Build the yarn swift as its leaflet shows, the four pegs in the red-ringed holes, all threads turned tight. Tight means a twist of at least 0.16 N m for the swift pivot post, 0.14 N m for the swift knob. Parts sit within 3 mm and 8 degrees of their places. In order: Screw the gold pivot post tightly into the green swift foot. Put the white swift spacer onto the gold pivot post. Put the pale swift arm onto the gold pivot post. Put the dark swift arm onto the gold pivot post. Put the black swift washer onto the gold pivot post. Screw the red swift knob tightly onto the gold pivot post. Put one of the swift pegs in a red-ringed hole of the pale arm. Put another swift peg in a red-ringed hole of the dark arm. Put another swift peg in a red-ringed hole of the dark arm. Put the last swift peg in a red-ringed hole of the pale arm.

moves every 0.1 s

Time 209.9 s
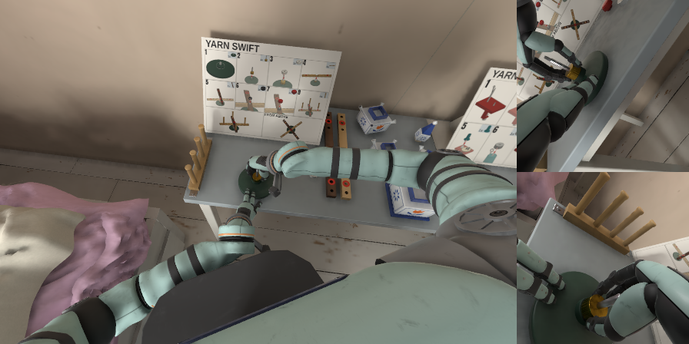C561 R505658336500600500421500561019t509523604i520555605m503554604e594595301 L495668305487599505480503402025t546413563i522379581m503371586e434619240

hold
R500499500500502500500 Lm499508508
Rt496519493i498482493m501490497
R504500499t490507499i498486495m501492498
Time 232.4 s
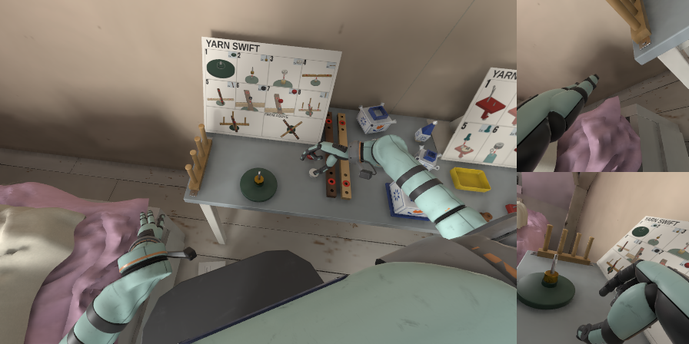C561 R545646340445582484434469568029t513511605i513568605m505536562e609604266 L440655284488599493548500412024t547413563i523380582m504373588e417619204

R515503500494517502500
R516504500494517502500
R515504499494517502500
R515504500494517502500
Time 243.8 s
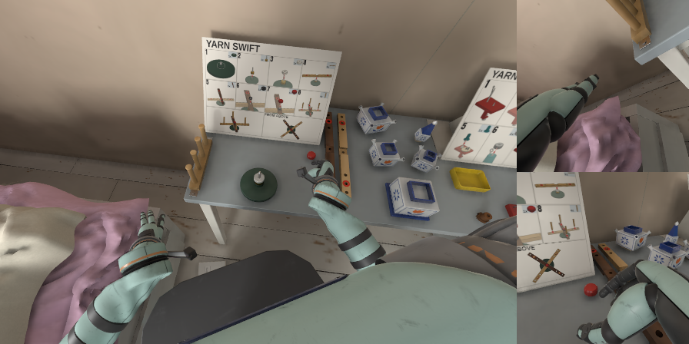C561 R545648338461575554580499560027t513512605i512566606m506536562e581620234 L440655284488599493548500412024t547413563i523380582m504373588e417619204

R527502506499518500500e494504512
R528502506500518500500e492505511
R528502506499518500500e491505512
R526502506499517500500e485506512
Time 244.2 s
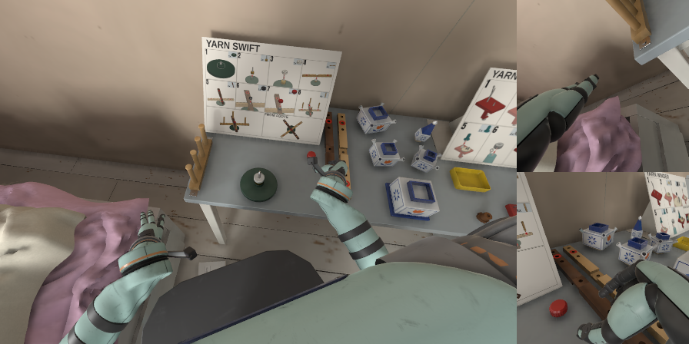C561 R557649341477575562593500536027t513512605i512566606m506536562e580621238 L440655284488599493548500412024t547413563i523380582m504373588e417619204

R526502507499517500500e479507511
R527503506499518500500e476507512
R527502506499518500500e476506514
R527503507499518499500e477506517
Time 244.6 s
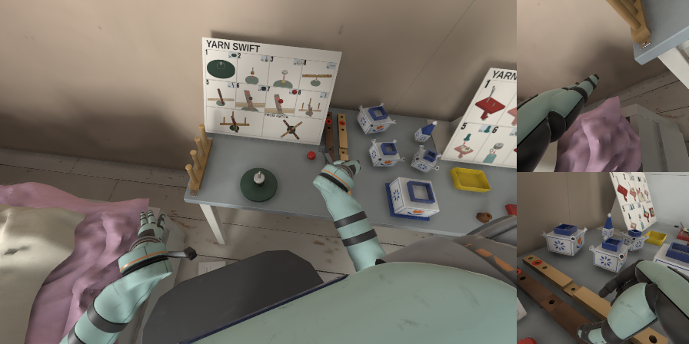C561 R570650345494576564600500509027t513512605i512566606m506536562e573623241 L440655284488599493548500412024t547413563i523380582m504373588e417619204

R526505509499518499500e479505521
R524510513499516500500
R521515516499513500500
R514516516500507500500
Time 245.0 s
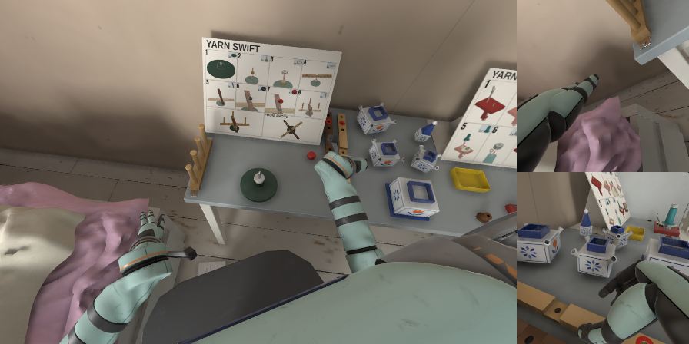C561 R580655351508577563599500488027t513512605i512566606m506536562e567624251 L440655284488599493548500412024t547413563i523380582m504373588e417619204

R507515513500503500500
R503509506
hold
hold
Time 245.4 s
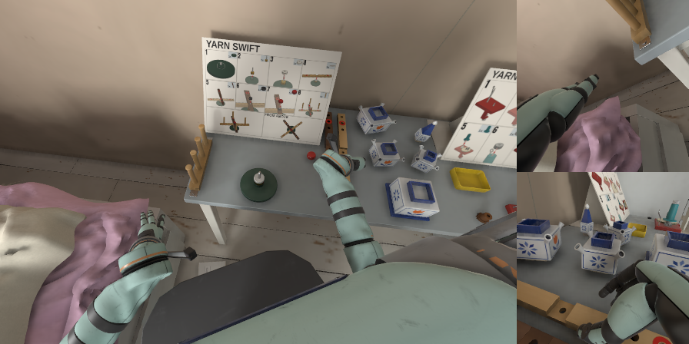C561 R580659353509577563599500486027t513512605i512566606m506536562e566624255 L440655284488599493548500412024t547413563i523380582m504373588e417619204

R502507506
R503515512
R502516512500499500500
R502512509
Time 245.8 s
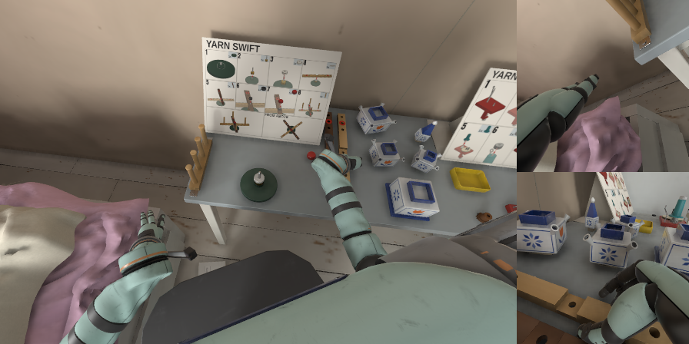C561 R581664358509577563599499487026t513512605i512566606m506536562e567624259 L440655284488599493548500412024t547413563i523380582m504373588e417619204

R502506505
hold
hold
Rt499503500i500496500
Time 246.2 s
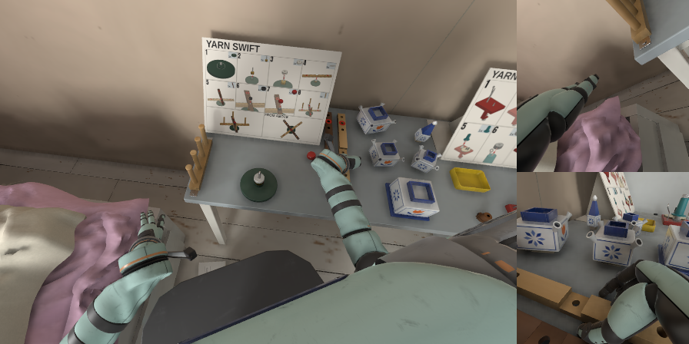C561 R581665359509577563599500487026t513512605i512566606m506536562e567624261 L440655284488599493548500412024t547413563i523380582m504373588e417619204

Rt499505500i500493500
Rt500505500
Rt500505500i500492500
Rt500505500i500492500
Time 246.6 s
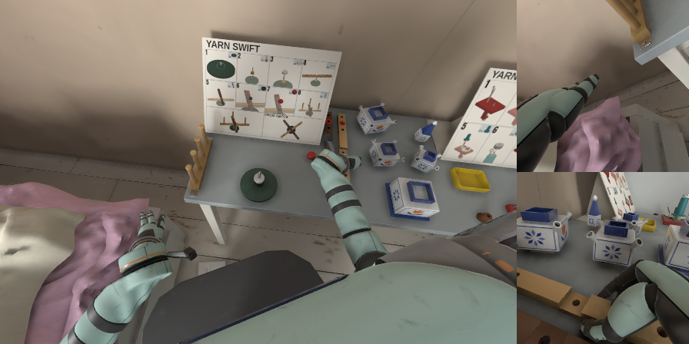C561 R581665359509577563599500487018t513517605i512559606m506536562e567624261 L440655284488599493548500412024t547413563i523380582m504373588e417619204

Rt500505500i501492500
Rt500502499i501495499
Rt501509498i502489497m500500499
Rt501517496i502483494m500500497
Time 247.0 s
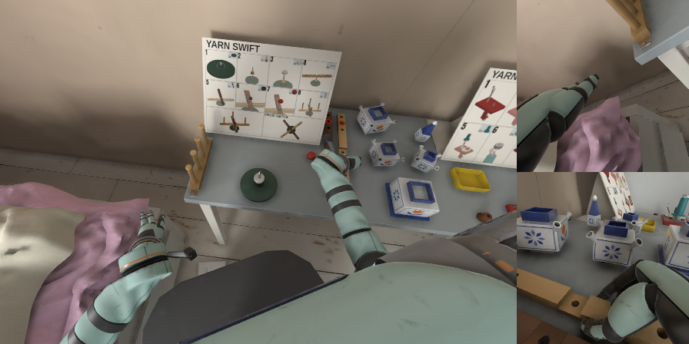C561 R581666359509577563599500487014t513519605i513554606m506536561e567624261 L440655284488599493548500412024t547413563i523380582m504373588e417619204

Rt501514497i502487496
Rt501511497i502490497m500500497
Rm500500497
Ri501490497
Rm500500497
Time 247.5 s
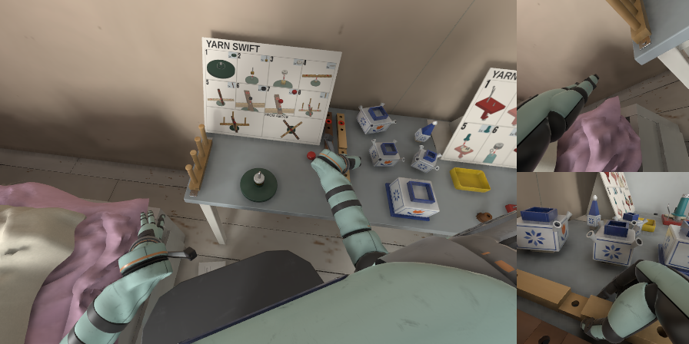C561 R581666359509577563599500487014t513519604i513555606m506536557e567624261 L440655284488599493548500412024t547413563i523380582m504373588e417619204

hold
R501498499501500500500
R501489498505500500500t501510498m500500498e501501498
R500480495508500500500e502501492
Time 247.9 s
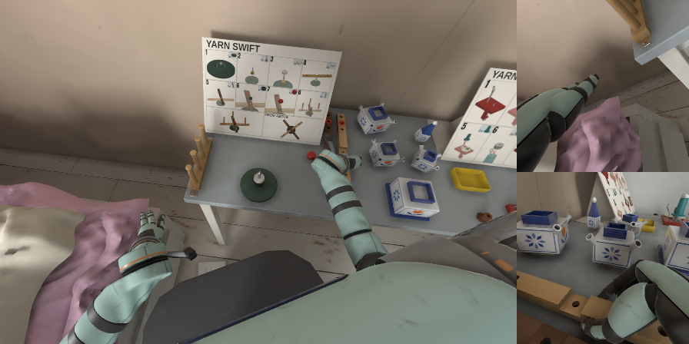C561 R581663358509575566599500487014t513519604i512555606m506537555e568624259 L440655284488599493548500412024t547413563i523380582m504373588e417619204

R498478485507500500500e499502483
R497478473504500500500t501513497i502487496m500501499e496501474
R495479462t501515497i502485496e493500466
R493479455t501517496i503484494e492498461
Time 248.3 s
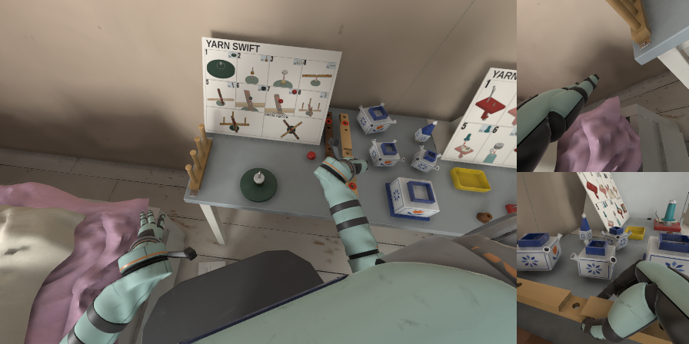C561 R579653348509570570599501487014t513519604i512555606m506537553e568624246 L440655284488599493548500412024t547413563i523380582m504373588e417619204

R491478453500498501500t501519495i503482493e494496458
R488478457499495501500t502520494i504480492e497493460
R485481469499490501500t503521493i504479492
R483485482498485501500t502521494
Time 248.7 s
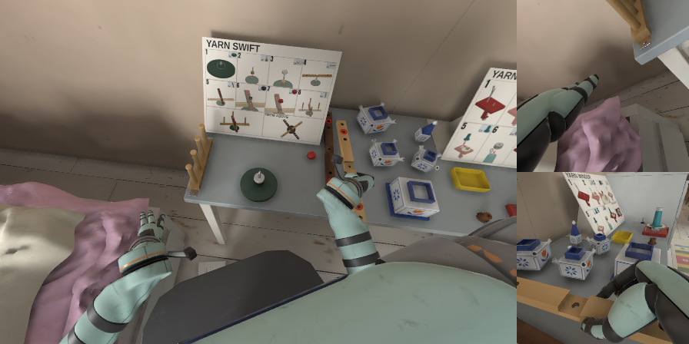C561 R573644330502571570600502496014t513520604i515554606m506538553e568621228 L441655285488599493548500412024t547413563i523380582m504373588e417619205

R485490495497482501500
R487493506497482502500e521498507
R488495512498482502500t504521494e526499517
R489495515498481501500e528499521
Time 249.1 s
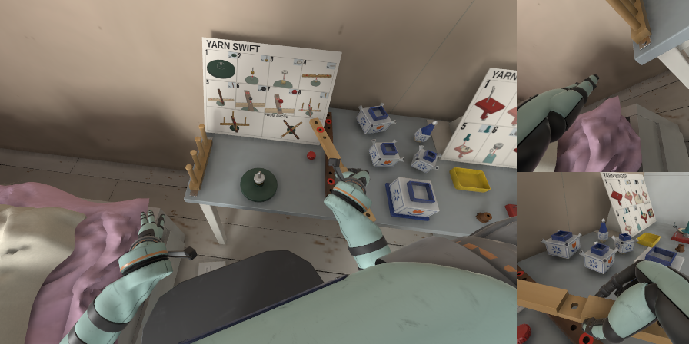C560 R566640331484574566598504519014t512520604i516554606m506538553e579619228 L441655285488599493548500412024t547413563i523380582m504373588e417619205

R489495516497481501500e525499524
R490496517497481501500e522498526
R490496517497481501500e521497528
R490496518497482501500t505522494e521495531
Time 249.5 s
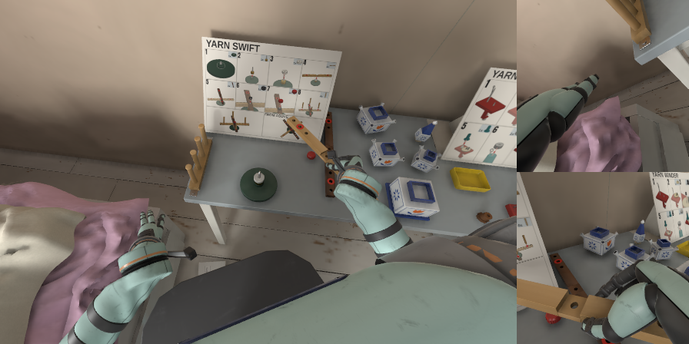C561 R559638338464576554587507549014t513520604i516554606m506538553e591617237 L440655284488599493548500412024t547413563i523380582m504373588e417619204

R490496519497482502500
R491496519497481502500
R491496519497481501500
R490496519497482501500
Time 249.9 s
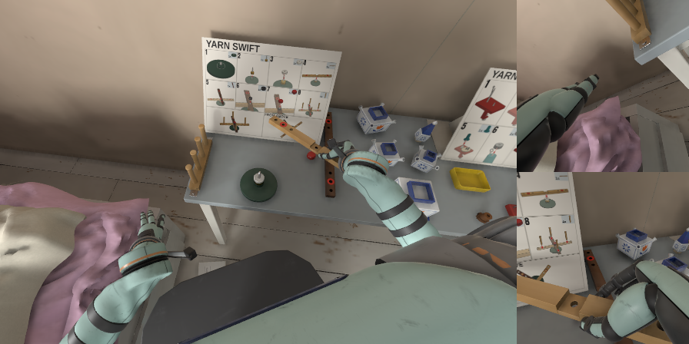C561 R554637347450578538570511570014t515520605i516554606m506538553e601612250 L440655284488599493548500412024t547413563i523380582m504373588e417619204

R489496518497482501500
R489497517497481502500
R490497515498481502500e514482536
R489496513498482502500e511482535
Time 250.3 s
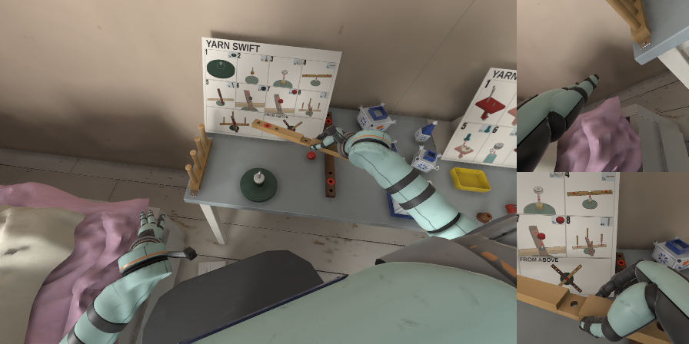C561 R548636353441578519548515587014t515520605i516554606m506538553e608605263 L440655284488599493548500412024t547413563i523380582m504373588e417619204

R488496511499482502500
R487497508500481502500
R486497505500481502500
R486497502500482502500
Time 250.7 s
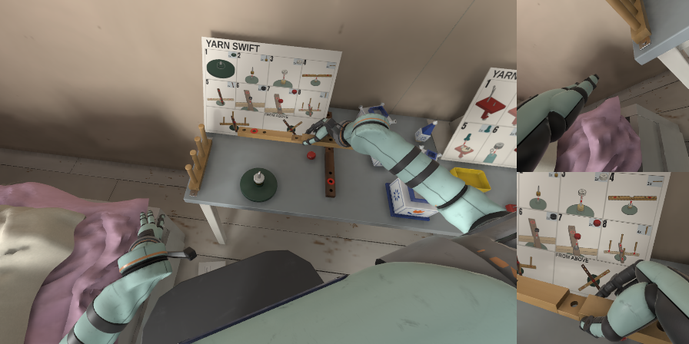C561 R541635356436577500521517596014t515520605i516554606m506538553e612597274 L440655284488599493548500412024t547413563i523380582m504373588e417619204

R485498498501482503500t504521493
R484499495502482503500
R484499492502482503500
R483499490502482504500
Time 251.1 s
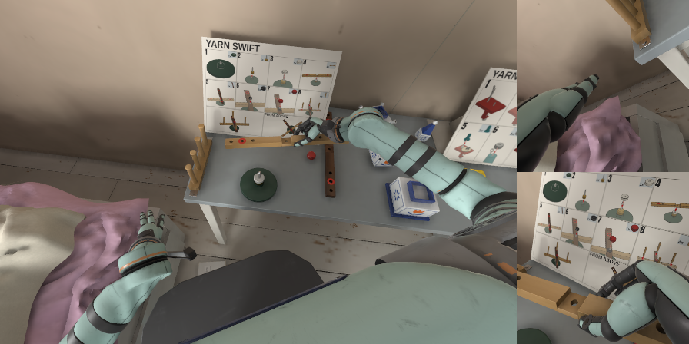C561 R533635354436575484493515599014t517520604i516554606m506538553e613593281 L440655284488599493548500412024t547413563i523380582m504373588e417619204

R482499488503482504500
R482499486503482504500
R482500485503482504500
R482500485503482504500
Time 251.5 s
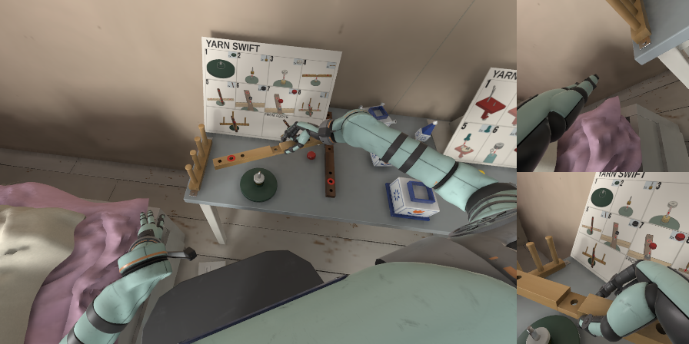C561 R524635348438573470466510593014t517520604i516554606m506538553e611593284 L440655284488599493548500412024t547413563i523380582m504373588e417619204

R481499486503482505500
R481500486503482504500t500521494
R482501486503482504500
R484503486502484504500
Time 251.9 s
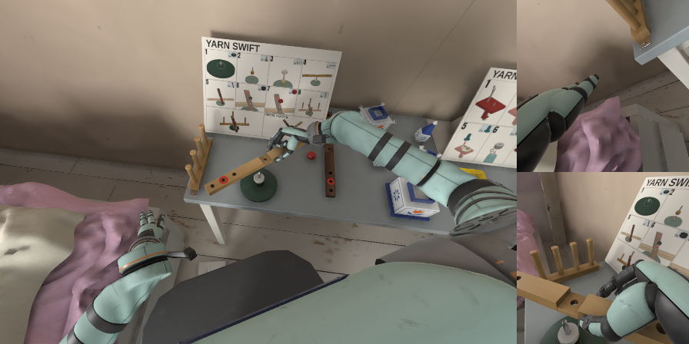C561 R516636341444571457441503581014t517520604i516554606m506538553e606596288 L440655284488599493548500412024t547413563i523380582m504373588e417619204

R488509490501489503500
R494514495501494501500
R498510498501497501500
hold
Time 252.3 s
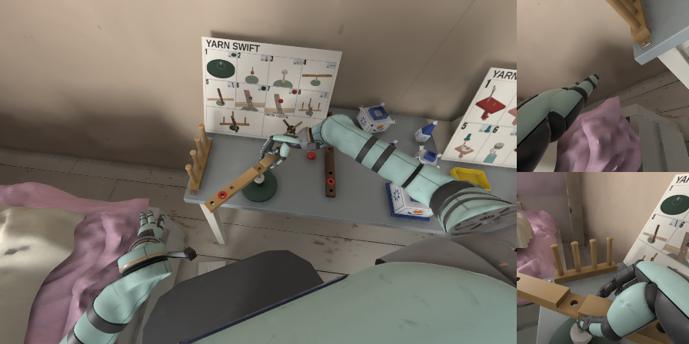C561 R512640338448570451432500573014t516520605i516554606m506538553e601600288 L440655284488599493548500412024t547413563i523380582m504373588e417619204

hold
R502499499
hold
hold
R503504501502500501500
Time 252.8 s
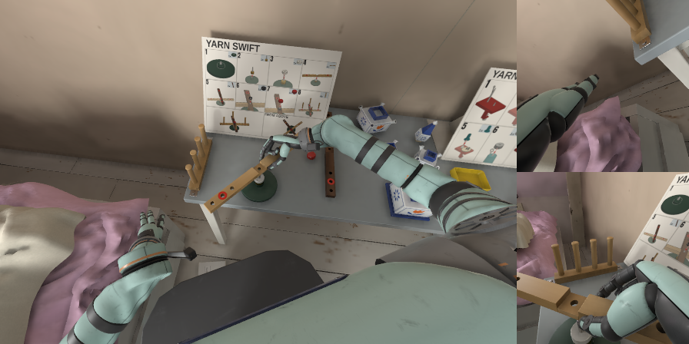C561 R512640338448570452432499573014t516520605i516554606m506538553e601600288 L440655284488599493548500412024t547413563i523380582m504373588e417619204

R504508502503499501500
R503510501502499501500
R501510499
R501506499
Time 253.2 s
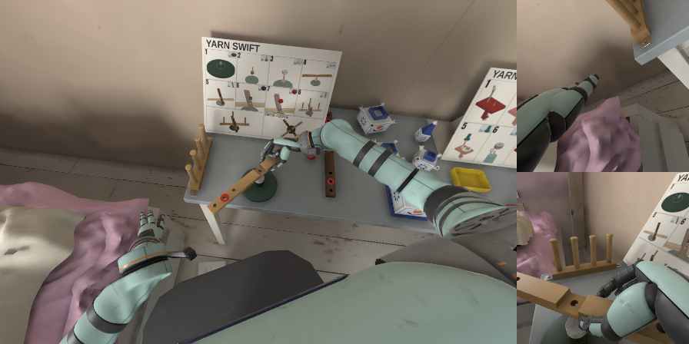C561 R512645339447571453431496572014t516519605i516554606m506538553e599602287 L440655284488599493548500412024t547413563i523380582m504373588e417619204

hold
hold
R501506500
R501513500
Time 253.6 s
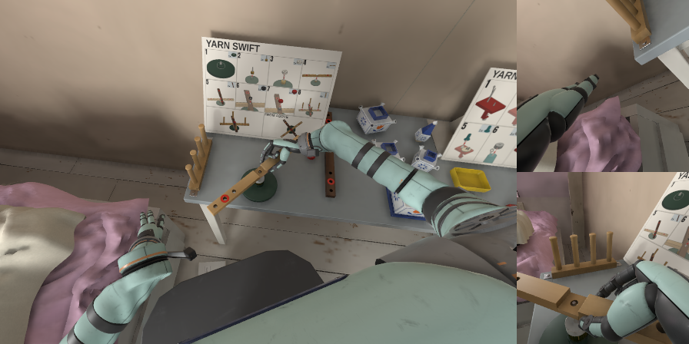C561 R512647339447571453431496572014t516519605i516554606m506538553e598603287 L440655284488599493548500412024t547413563i523380582m504373588e417619204

R502515499
R502514499t501517496i500483494
R501508499t500506499i499495499
Rt500499500i501500500
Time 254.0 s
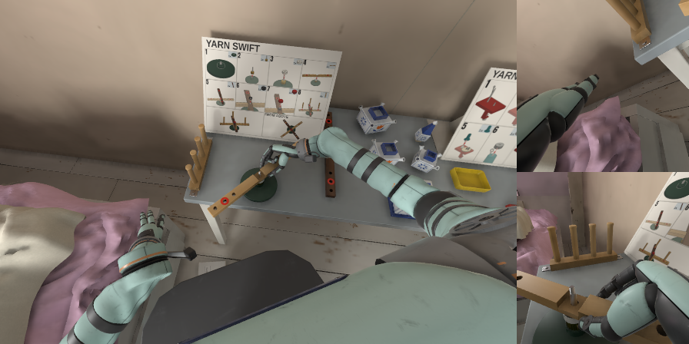C561 R512652339447571453431496572015t516519605i514554606m506538553e596606286 L440655284488599493548500412024t547413563i523380582m504373588e417619204

Rt500499500i501501500
Rt500498500i501502500
Rt500498500i501502500
Rt500495500i501506500m500500501
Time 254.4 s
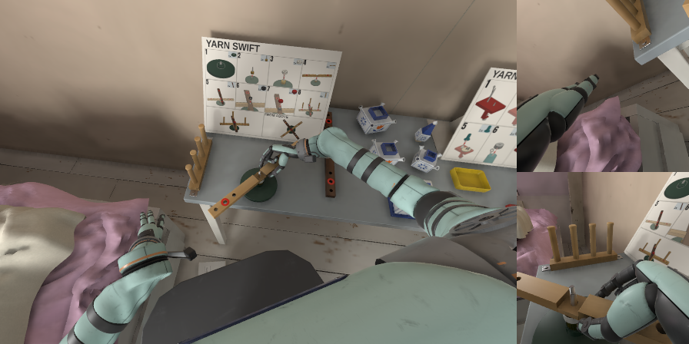C561 R512652339447571453431496572018t516517605i515557606m506538553e596606286 L440655284488599493548500412024t547413563i523380582m504373588e417619204

Rt498496500i499507500m500499505
Rt498499500i498505500m500500505
Rt497501500m500500505
Ri498501500m499500505
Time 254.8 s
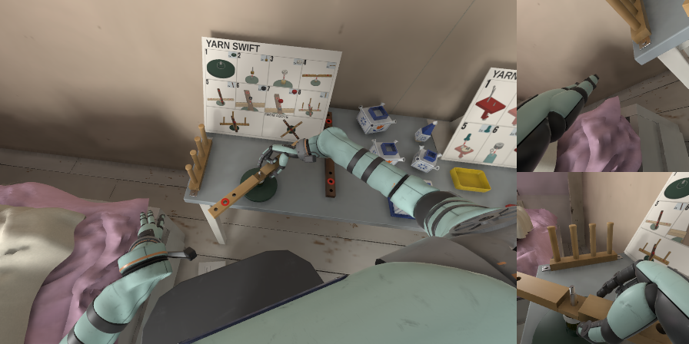C561 R512652339447571453431496572024t514514605i514563606m506537558e596606286 L440655284488599493548500412024t547413563i523380582m504373588e417619204

Rm499500502
Rm500500503
Rm500500502
Rm500500502
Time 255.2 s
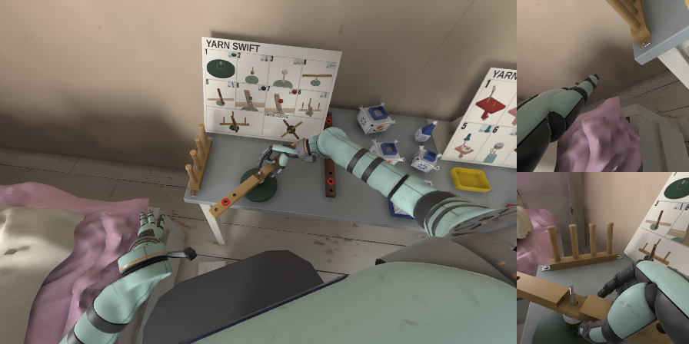C561 R512652339447571453431496572023t513514605i513564606m505537562e596606286 L440655284488599493548500412024t547413563i523380582m504373588e417619204

Rm500500502
hold
R503498501m500500501
R508491506
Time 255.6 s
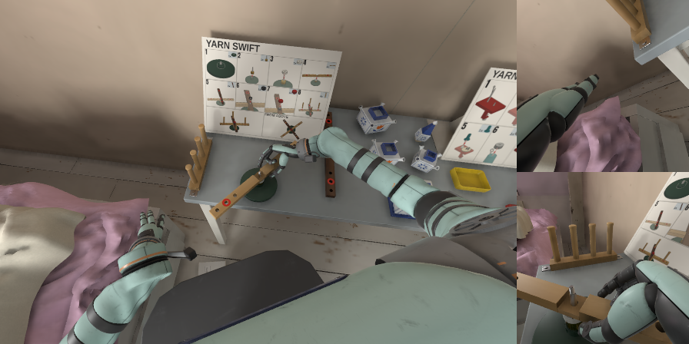C561 R512652339447571453431496572023t513514605i513564606m505537563e596605286 L440655284488599493548500412024t547413563i523380582m504373588e417619204

R515483509501502500500t500499500i500501500m500500499
R520480506500508500500t500498500i500502500
R523483500499514500500e519493487
R521490494499517500500
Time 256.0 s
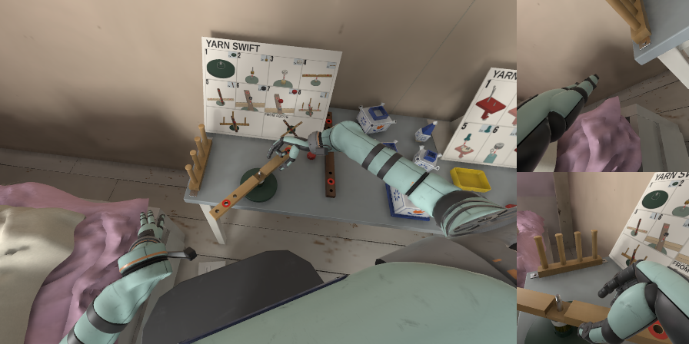C561 R519645342444571458437497578025t513513605i513565606m505537563e604601283 L440655284488599493548500412024t547413563i523380582m504373588e417619204

R517496489499518500500
R514498487500518500500
R513499488500519500500
R513500491499519500500e502508473
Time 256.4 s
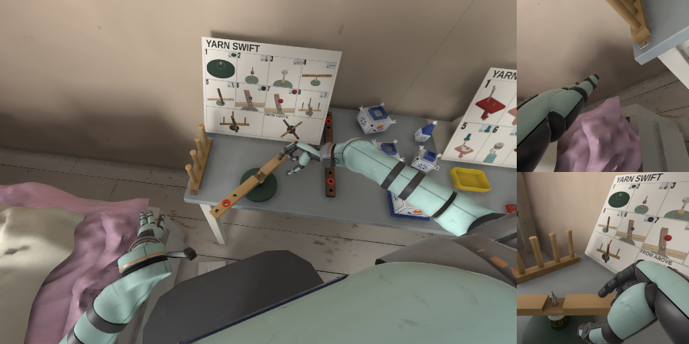C561 R526643338434572477465498594026t513513605i513566606m505537563e612599271 L440655284488599493548500412024t547413563i523380582m504373588e417619204

R513500493499518500500e494516469
R514500495499518499500
R515501497499519499500
R515501499500519500500
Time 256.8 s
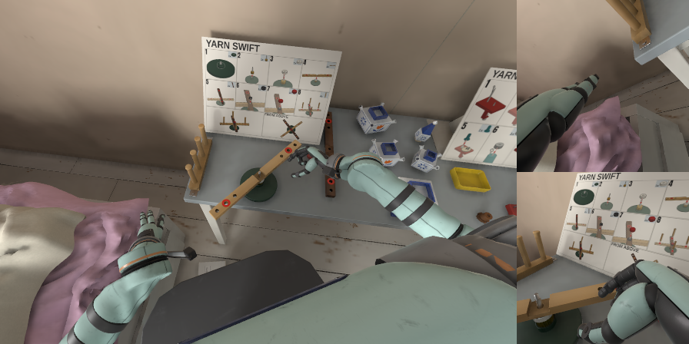C561 R532643336431572495493500600026t513513605i513566606m505537563e609606255 L440655284488599493548500412024t547413563i523380582m504373588e417619204

R514501501500519499500
R514501502499519499500
R514501503499519499500
R514501504499519499500
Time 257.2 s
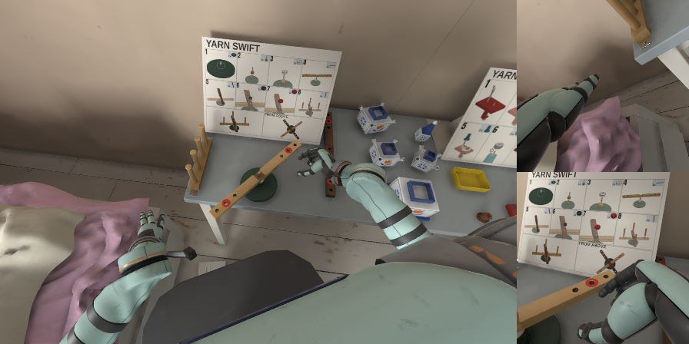C561 R538643338433572515522501598026t513513605i513566606m505537563e597614242 L440655284488599493548500412024t547413563i523380582m504373588e417619204

R514501505499519499500
R514501505500518499500
R514501505499519499500e462513492
R513501505499519499500e470509498
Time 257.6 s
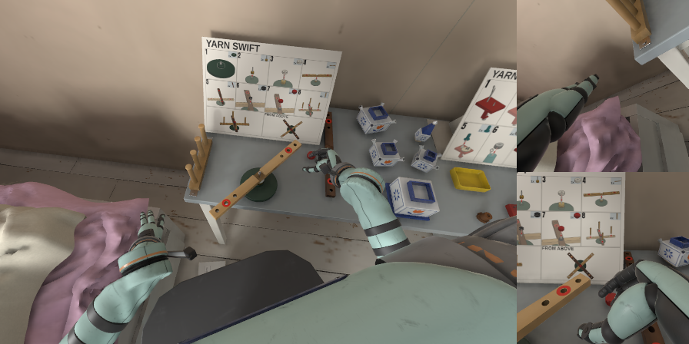C561 R544643341440573532549501587026t513513605i513566606m505537563e583619235 L440655284488599493548500412024t547413563i523380582m504373588e417619204

R513501506499519499500e477507502
R513501506499519499500e479507505
R512502506499518499500e481507507
R512502505499518499500e483506509
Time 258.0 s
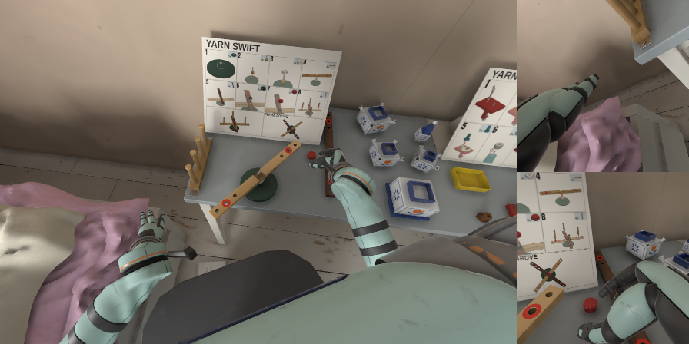C561 R550643344451574546569502572026t513513605i513566606m505537563e577621235 L440655284488599493548500412024t547413563i523380582m504373588e417619204

R512502505499519499500e484505511
R512502505499519499500e485505513
R512503504499519499500e487505514
R512504503499519499500e488505516
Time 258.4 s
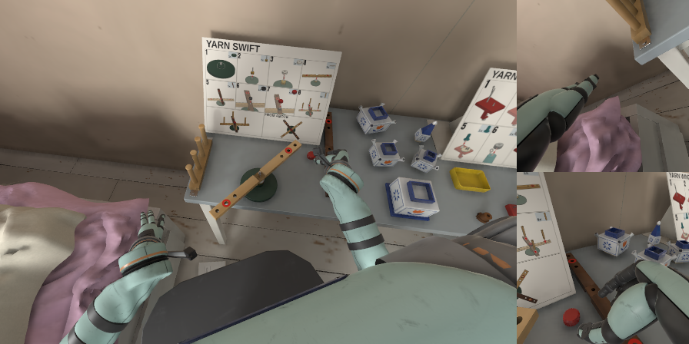C561 R556645347468575558589502546026t513513605i513566606m505537563e572623239 L440655284488599493548500412024t547413563i523380582m504373588e417619204

R512505503499519499500e488504517
R513505503499519499500e489504518
R513507502499518499500e483504516
R513509502499518499500e475504515
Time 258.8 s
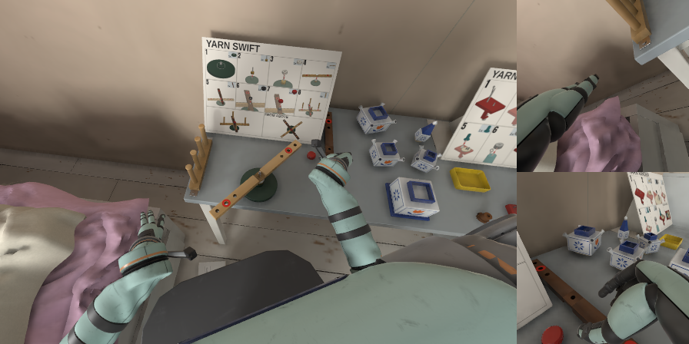C561 R561647348485576563597501522026t513513605i513566606m505537563e568624244 L440655284488599493548500412024t547413563i523380582m504373588e417619204

R512510503500519499500e471503516
R511515507500518499500e473502521
R511519511499516500500e477501525
R509519513499510500500
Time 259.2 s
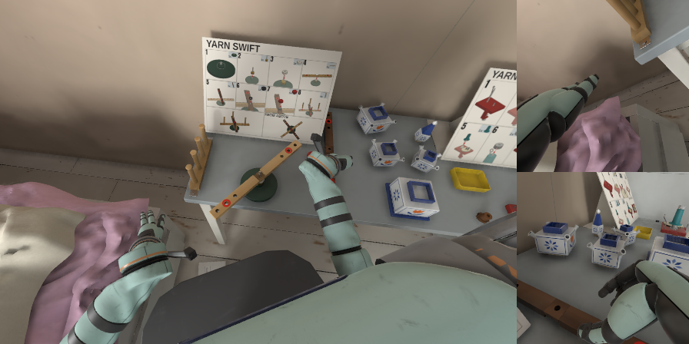C561 R567653351503577564600500495026t513513605i513566606m505537563e559625252 L441655284488599493548500412024t547413563i523380582m504373588e417619204

R505517512500504500500
R503509507500502500500
R502502501
hold
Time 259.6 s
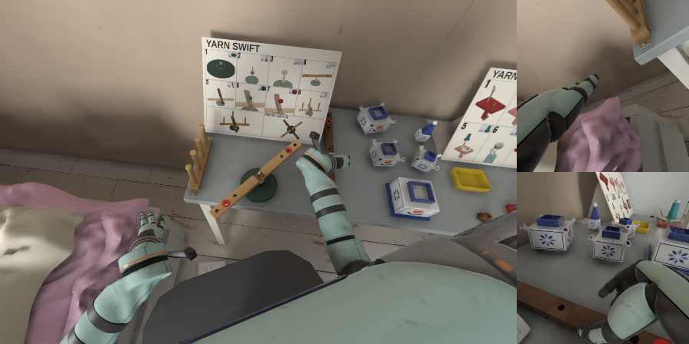C561 R569659355508577563599500488026t513513605i513566606m505537563e558625256 L441655284488599493548500412024t547413563i523380582m504373588e417619204

hold
R501507506
R501515512
R501515512
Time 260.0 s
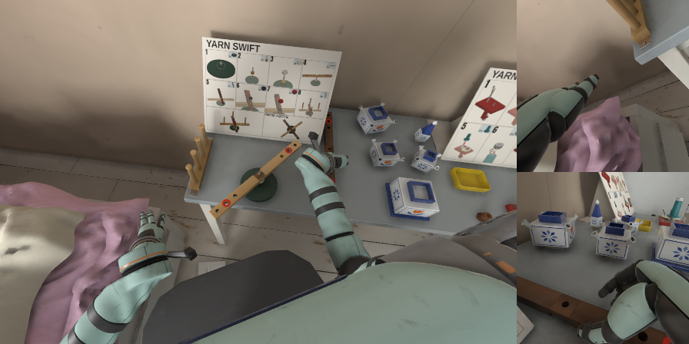C561 R569662358508577563599500488026t513513605i513566606m505537563e558624260 L441655284488599493548500412024t547413563i523380582m504373588e417619204

R502512510
R502506505
hold
hold
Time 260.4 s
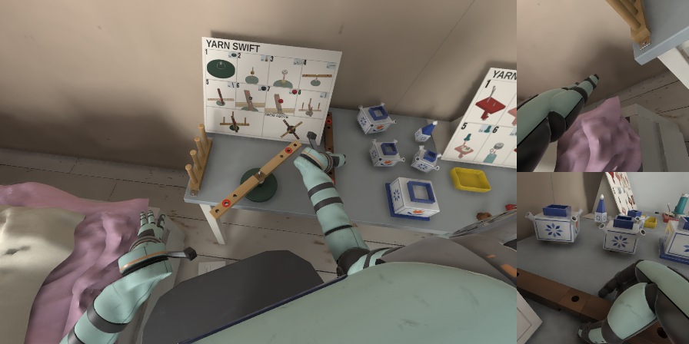C561 R569665360508577563599500488026t513513605i513566606m505537563e558624262 L441655284488599493548500412024t547413563i523380582m504373588e417619204

Rt500504500i500496500
Rt500506500i500494500
R501500500i500493500
Rt499506499i500493499
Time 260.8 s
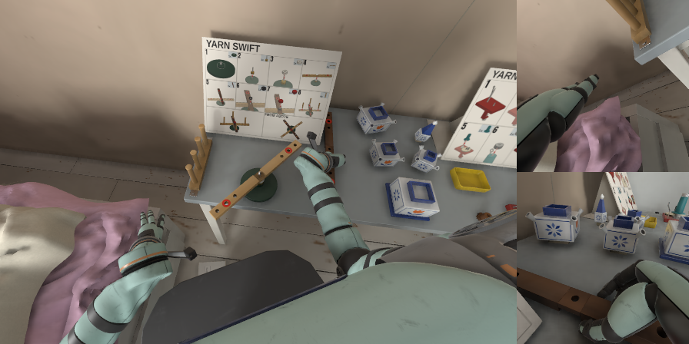C561 R569665360508577563599500488019t514517605i513561606m505537563e558624263 L441655284488599493548500412024t547413563i523380582m504373588e417619204

Rt499505499i500492499
R501500499t499505500
Rt499503499i500496499
Rt500511498i501489497m500500498
Rt501518495i503482494m500500497
Rt501520494i503481493
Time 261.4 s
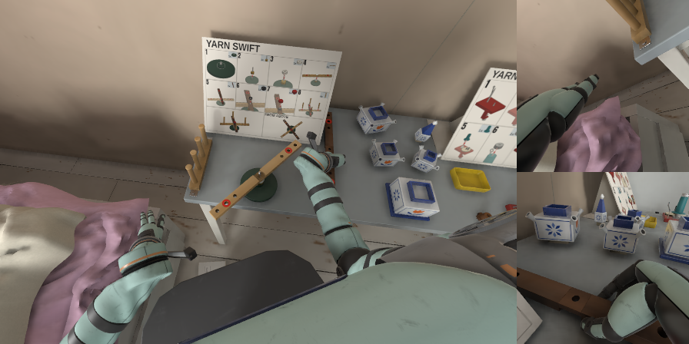C561 R569665360508577563599500488013t513520604i513555605m505537560e558624263 L441655284488599493548500412024t547413563i523380582m504373588e417619204

Rt501521494i503480493m500500497
Rt501515496i502486496
Rt500510498i502491498m500500497
hold
Rm500500497
R501498499
R501489498504500500500
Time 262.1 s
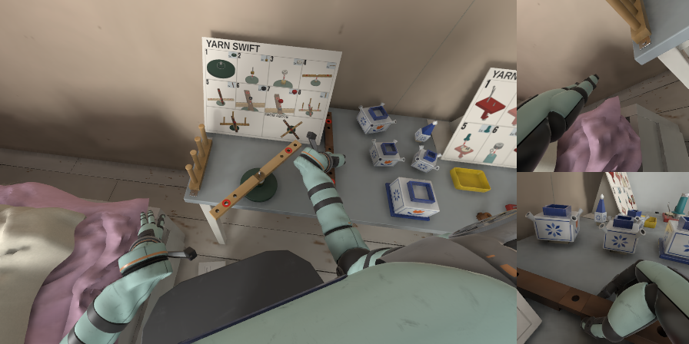C561 R569665360508577563599500488014t513520604i513556605m505537555e558624262 L441655284488599493548500412024t547413563i523380582m504373588e417619204

R502480496509500499500m500500498e504501492
R508478486508499499500
R515480474504497500500t501512497i501488496m500501498
R520481464502495500500t502514497i502486496
